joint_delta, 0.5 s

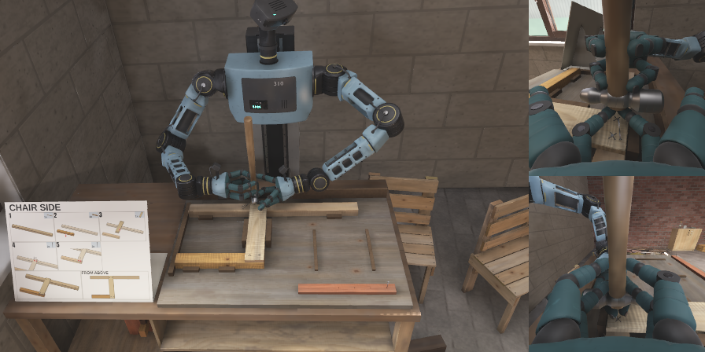R joints 21 36 -29 97 128 -66 8, 446 -46 146, -5 100 0, 100 5 1, 16, tips 20 -15 130, 19 17 131, -19 17 131, -19 -17 131. L joints 81 43 -117 107 -127 -23 -74, 448 -44 98, 22 -97 -13, -98 -22 -1, 112, tips 18 91 117, 19 -91 117, -19 -8 131, -19 8 131. Torso joints 644. Base. Camera 1602 116 1083, -79 -8 -61, -6 100 -6

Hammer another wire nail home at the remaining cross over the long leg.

R525523519541509507562485t500525486i498463477m499461475r498537477 L500500500501500500499500t500500500i500501500m500500500r500500500 B500500500
